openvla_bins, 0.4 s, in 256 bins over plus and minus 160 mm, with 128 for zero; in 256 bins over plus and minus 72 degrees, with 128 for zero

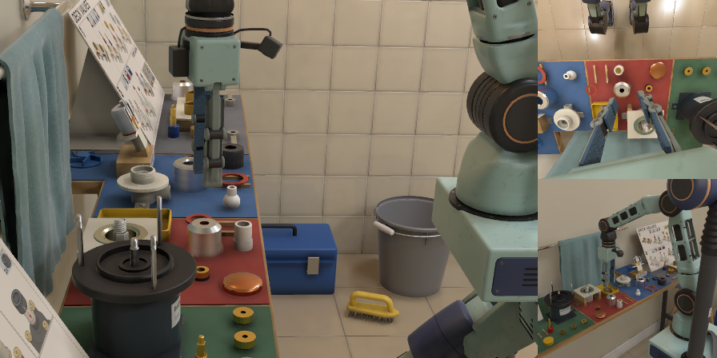R -85 -20 1122, -4 94 35, 31 35 -89, 45. Base. Camera 521, 3 -93 -36

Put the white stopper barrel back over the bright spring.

160 159 159 128 148 135 84 128 128 128
